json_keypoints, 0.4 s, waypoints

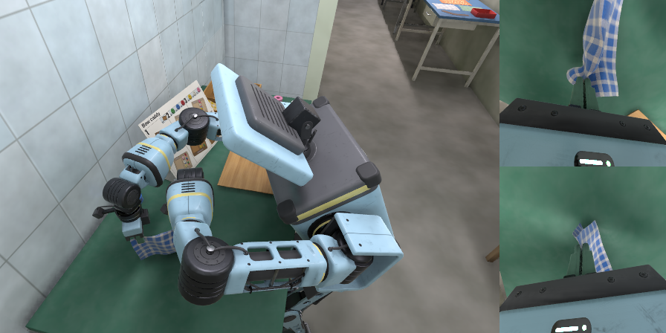R 594 3 124, -1 2 -100, 14 -99 -2, 2. L 417 -21 124, 1 0 -100, 15 -99 0, 2. Base. Camera 371 554 912, -15 -71 -68, -98 18 3
{"right": {"points": [595.1, 1.3, 243.9, 592.9, 14.2, 124.1, 595.9, -7.5, 123.7]}, "left": {"points": [416.5, -20.8, 244.2, 419.0, -31.9, 124.2, 415.8, -10.2, 124.2]}, "base": [0.0, 0.0, 0.000]}

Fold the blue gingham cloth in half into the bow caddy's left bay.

{"right": {"points": [595.2, 1.3, 241.2, 593.1, 13.3, 121.4, 595.8, -6.5, 121.1]}, "left": {"points": [416.6, -20.7, 241.8, 419.0, -30.9, 121.8, 416.0, -11.1, 121.8]}, "base": [0.0, 0.2, 0.000]}
